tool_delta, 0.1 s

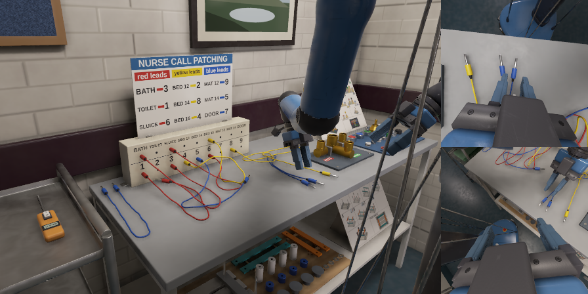R 444 277 788, -68 73 4, 5 0 100, 94. L 285 421 964, 21 91 -35, -85 -1 -53, 30. Base. Camera 1269, 0 35 94, 100 0 0

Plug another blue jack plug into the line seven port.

R500501500 L495499511500500500500 B500500500
